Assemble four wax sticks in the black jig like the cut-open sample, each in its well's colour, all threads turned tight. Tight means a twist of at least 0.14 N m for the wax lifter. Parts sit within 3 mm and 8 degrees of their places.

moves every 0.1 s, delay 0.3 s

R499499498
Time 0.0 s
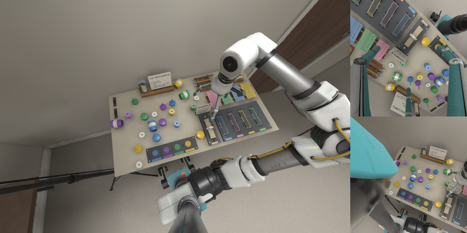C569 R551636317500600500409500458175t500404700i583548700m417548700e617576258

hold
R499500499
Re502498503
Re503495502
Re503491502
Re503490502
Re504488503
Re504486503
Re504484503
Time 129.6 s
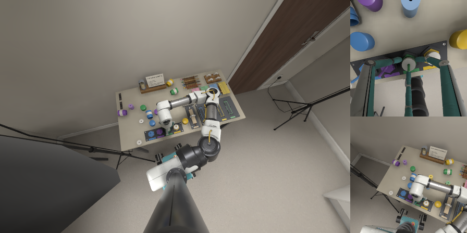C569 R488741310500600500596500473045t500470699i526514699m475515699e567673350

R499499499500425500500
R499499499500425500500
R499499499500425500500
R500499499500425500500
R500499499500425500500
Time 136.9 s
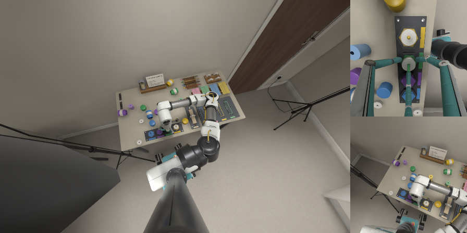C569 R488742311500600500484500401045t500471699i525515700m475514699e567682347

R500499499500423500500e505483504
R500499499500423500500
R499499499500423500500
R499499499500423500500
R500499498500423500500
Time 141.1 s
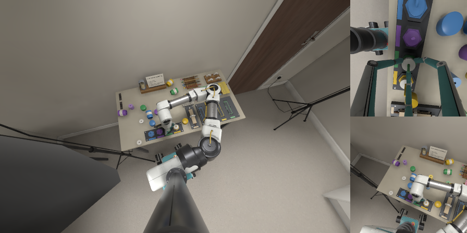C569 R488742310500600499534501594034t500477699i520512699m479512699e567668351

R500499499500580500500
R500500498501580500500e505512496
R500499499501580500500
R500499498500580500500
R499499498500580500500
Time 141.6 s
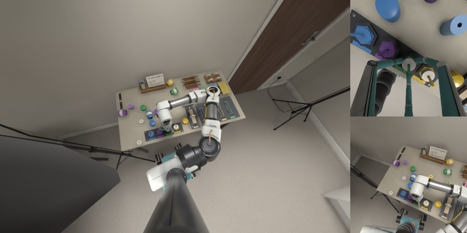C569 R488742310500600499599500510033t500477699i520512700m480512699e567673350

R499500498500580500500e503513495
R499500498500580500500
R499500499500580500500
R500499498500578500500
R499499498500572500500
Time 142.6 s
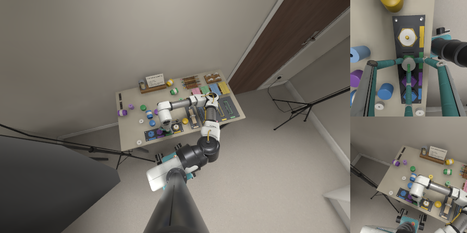C569 R488743310500600500463500407033t500477699i520511699m480512699e568683347

hold
hold
Rt500505499i491496498m507496498
Rt500499500i500500501m500500501
R499499498i501500500m499500500
Rt500498500i501501500m499501500
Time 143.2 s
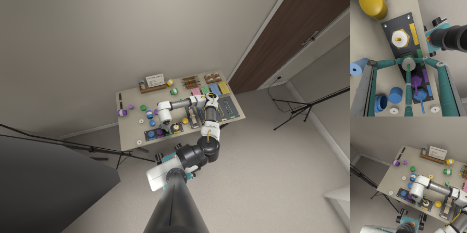C569 R488743311500600500446500416034t500477699i520511700m479512699e568684347

Rt500498500i502501499m499501499
Rt500498500m498501500
Rt500498500i502501500m498501500
Ri503502500m498501500
R500499499500487500500t500499500
R500499499500464500500t500499500
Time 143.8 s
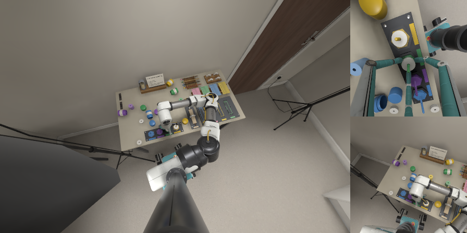C569 R488743310500600500446500416041t500473699i523513699m477514699e568684347

R500499499500443500500t500499501
R499499499501430500500
R499499499500425500500m499500500
R499499499500423500500e503483505
R500499499500423500500
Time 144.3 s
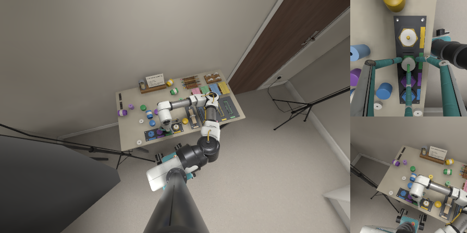C569 R488743310500600500494500400045t500471700i526515700m475514699e568681348

R499499499500423500500
R500499498500422500500
R499499498500422500500
R500499499500422500500e503485503
R500499499500423500500
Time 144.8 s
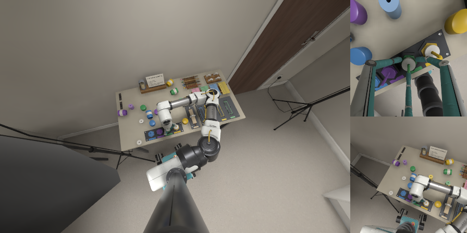C569 R488743310500600500585500448045t500471700i526515700m475514699e567675350

R499499499500423500500
R499499499500423500500
R499499499500422500500e503485503
R500499499500422500500
R500499499500422500500
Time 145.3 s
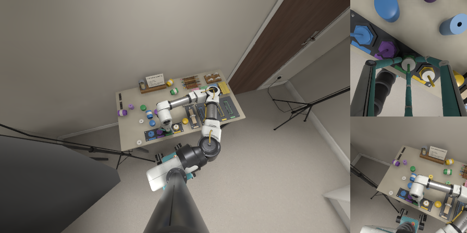C569 R488743310500600500586500551045t500471700i526515700m475514699e567670351

R499499498499422500500
R499499498499423500500
R499499498500423500500
R499499499500423500500e501487502
R500499499500422500500
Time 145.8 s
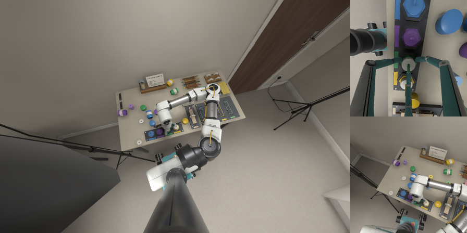C569 R488743310500600500495500600045t500471700i526515700m475514699e566665352

R499499499500435500500
R500499499500458500500
hold
hold
hold
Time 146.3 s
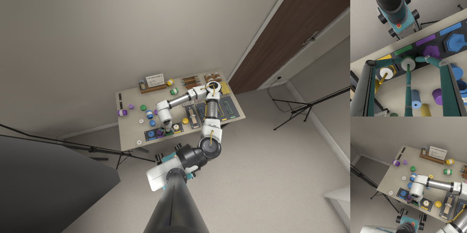C569 R488742310500600500415500553045t500471700i526515700m475514699e565661353

hold
Rt500504500i497499500m502499501
Rt500506500i495498500m504498501
Rt500506500i496497500m504498500
Rt500506500i496497500m505497500
Rt500501500i496497500m505497500
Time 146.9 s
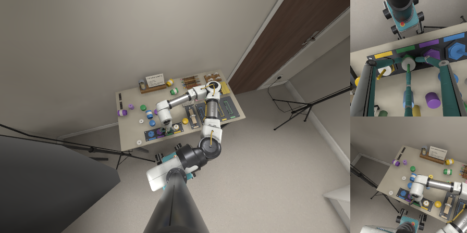C569 R489742310500600500412500548040t500475700i523514700m476514700e565661353

Rt500503499i497498499m504498499
Rt500508497i491495497m509495497
Rt500513496i486492495m514492495
R499499498500504500500t500513496i484491495m515491495
R499499498500525500500
R499500498500548500500
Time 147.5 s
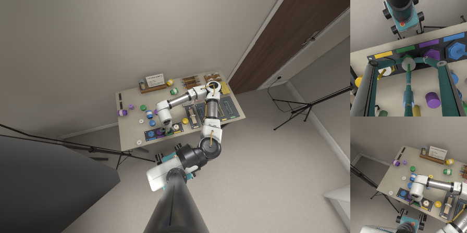C569 R489742310500600500412500548034t500477699i521512700m479512700e565661353

R499500499500567500500
R499500499500575500500e506508497
R499500499500578500500
R499500499500579500500
R499500499500580500500
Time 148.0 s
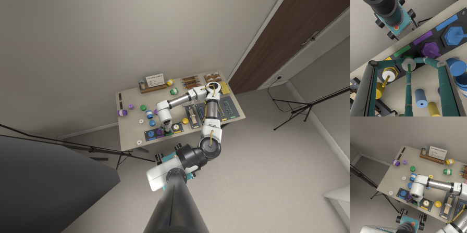C569 R489742310500600499439500579033t500478699i520512700m480512700e566663352

R499500499500580499500
R499500499500580499500
R499500499501580499500
R500500499501580500500e506511496
R500499499501580500500
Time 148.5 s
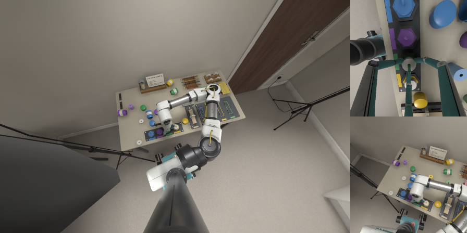C569 R488743310500600499553501585033t500478699i520512700m480512700e567669351

R500500499500580500500
R500500499500580500500
R500500499500580500500
R500499498500578500500e505512495
R500500498500570500500
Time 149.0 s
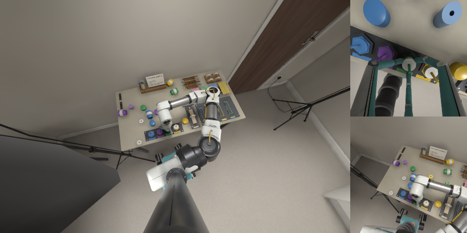C569 R488743310499600500599500489033t500478699i521512700m480512700e568674350

R500500498500560499500
R500499498500547499500
R500499498500537499500
R500499498500530500500
R500500498500527500500
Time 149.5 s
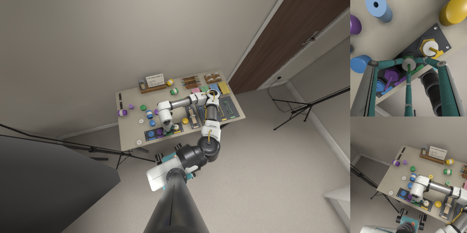C569 R488743310499600500546500411033t500478699i521512700m480512700e568679348

R500500498501526500500
R499500498500526500500
R499499498500526500500
R500499498500526500500
R500500498500527500500t500512497i483494494m512490495e503502498
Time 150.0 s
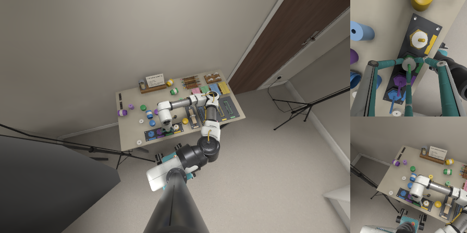C569 R489743310500600500505500400033t500478699i521511700m480512699e568681347

R500500498500526499500
R500499498500521500500
R500499498500516500500i481495495m510488496
R500499498500499500500
Ri480497494m508488496
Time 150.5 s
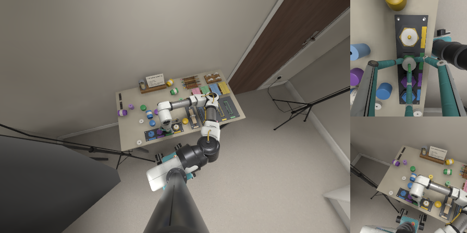C569 R488743311500600500469500405033t500478699i523510699m482513699e568683347

hold
hold
hold
Rt501510498i484496496m509492497
Rt500504499i493498499m504497499
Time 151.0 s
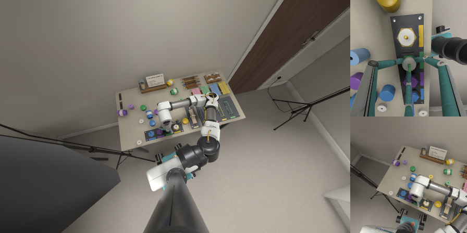C569 R488743311500600500467500406033t500478699i522511699m481511699e568683347

Rt500499500i501500500m500501500
Rt500499500i501501500m499501500
Rt500498500i501501500m498501500
Rt500498500i501502500m498501500
Rt500495500i503502500m496502500
R499499499t500492500i506504500m493504500
Ri504503500
hold
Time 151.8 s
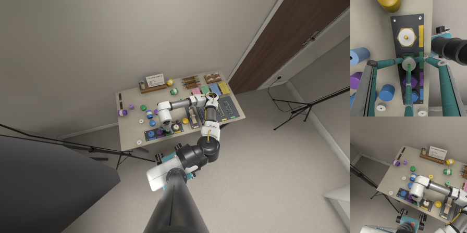C569 R488743311500600500467500405039t500474699i524513700m478513699e568683347

Ri500501500
R500492499500496500500
R499484499500491500500
R498470499500479500500
R495458500501466500500e492464513
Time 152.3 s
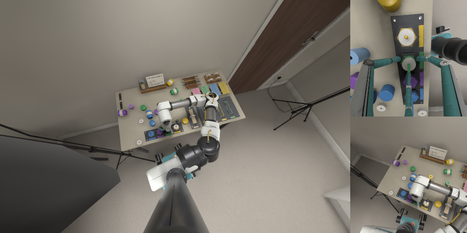C569 R488743311500600500467500406053t500467699i529516700m471516699e568683347

R481454505501452500500e480456516
R464457510500442500500e464459515
R447468515500435499500
R435481519500432499500
R428493521500431500500
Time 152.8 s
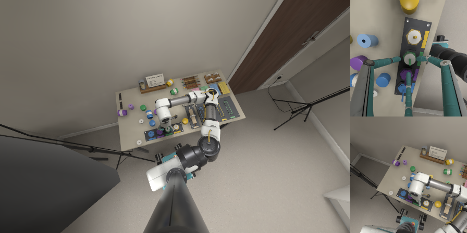C569 R486732311499600501500501400053t500467699i528516700m471516699e564674351

R425502522500431500500
R425508522500431501500
R426511522501431501500
R427515522500430501500
R429520521501431501500
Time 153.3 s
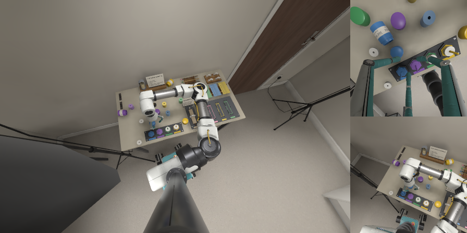C569 R462724319501600499580499440053t500467699i528516700m471516699e541666354

R443526517501440502500
R461532511501453502500
R480532506500470502500
R492528503500484501500
R497520500
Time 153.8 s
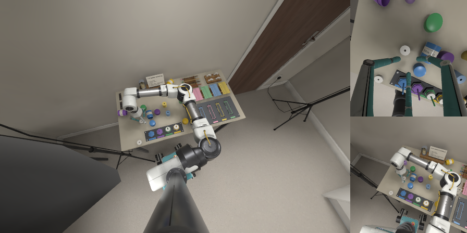C569 R432733328501600499593499537053t500467699i528516700m471516699e517665349

R499513499
R499507498
hold
hold
R500500499
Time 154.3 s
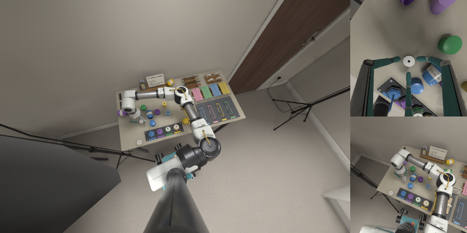C569 R429742330500600499584500555053t500467699i528516700m471516699e516669348

hold
hold
R500501499
R501503499
R501508499
R500512499
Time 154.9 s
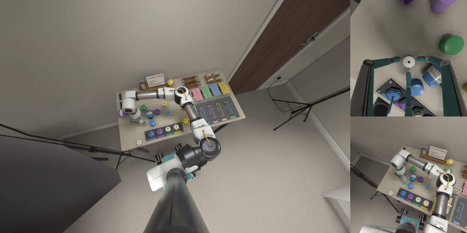C569 R428743330500600499584500555053t500467699i528516700m471516699e516669348

R500512499
R499508499
R500505499
R500504499
hold
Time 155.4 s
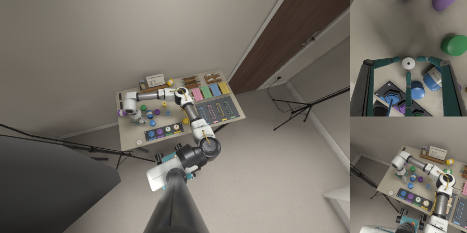C569 R429747330500600499584500555053t500467699i528516700m471516699e516671348

hold
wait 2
Rt500505500i495498500m504498500
hold
Rt500505500i495497500m504498500
Rt500505500i496497500m504498500
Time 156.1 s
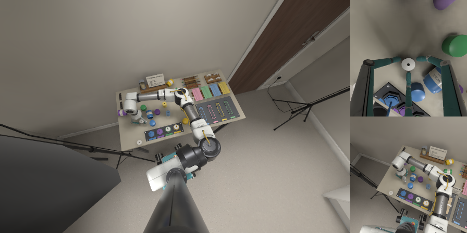C569 R429748330500600499584500555053t500467699i528516700m471516699e516672348

Rt500505500i496497500m504498500
Rt500505500i496497500m504498500
Rt500505500i495497500m504498500
Rt500503499i496498499m503498499
Rt500507498i491495497m508495498
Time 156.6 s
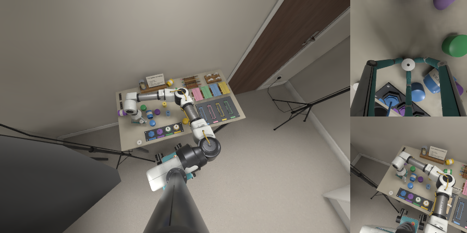C569 R429748330500600499584500555037t500475699i521512700m478513699e516672348

Rt500511496i486491494m514491495
R499495499t500512496i485491494m515491495
R499488498t500511497i486491495
R499477498501494500500
R500467498501482500500
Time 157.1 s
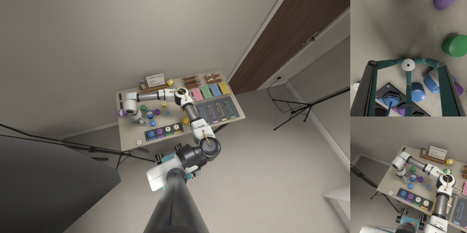C569 R429748330500600499584500555033t500477699i519512699m479513699e516672348

R506460495500466500500
R517458489500451500500
R528462482500440500500
R538469477500434500500
R543476474500432499500
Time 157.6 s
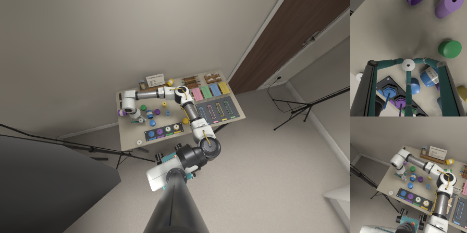C569 R430738329500600500569500572033t500477699i519512699m479513699e517665350

R546481472500431499500
R547484471500431499500
R548486471499431499500
R548487471499431499500
R548489471500431499500
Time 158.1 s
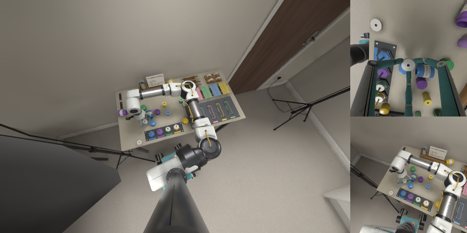C569 R445727320499600501484499599033t500477699i519512699m479513699e529658353

R545493472500436499500i487490495m514491495
R538498476500445499500
R528503482500457499500
R518508488500468499500
R510509492500479499500
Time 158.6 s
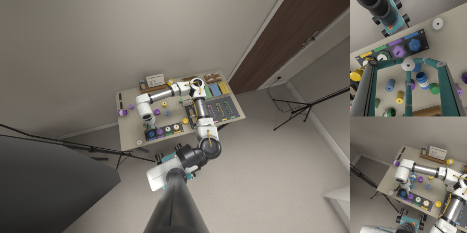C569 R464722309499600500411499545033t500477699i519511699m480512699e541656355

R504509496
R501506497
hold
hold
R499500499
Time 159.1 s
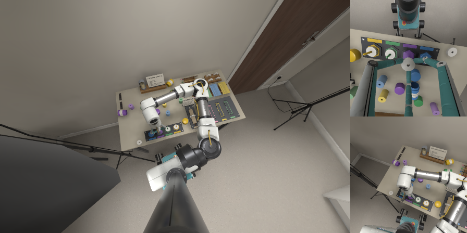C569 R471726306500600500400500509033t500477699i519511699m480512699e543658355

Rm513490496
hold
hold
hold
R500500498
R500502497
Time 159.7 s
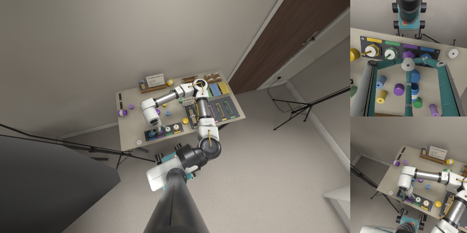C569 R471726306500600500400500509033t500477699i519511699m479512699e543658355

R500504497
R500505498
R500506498
R500506499
R499506499
R499506499
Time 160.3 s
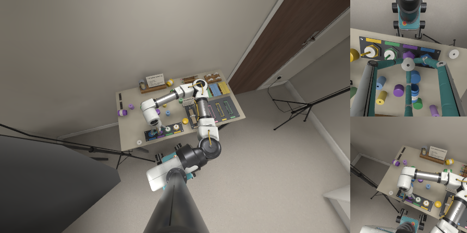C569 R471728305500600500400500509033t500477699i519511699m479512699e543659355

R499507498
R500507498
R500507498
R499506499
R499506499
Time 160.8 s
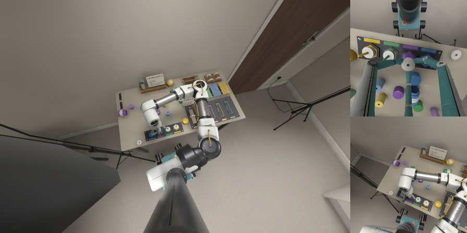C569 R471731305500600500400500509033t500477699i519511699m479512699e544661355

R499506499
R500507498
R500507498
R500507499
R499506499
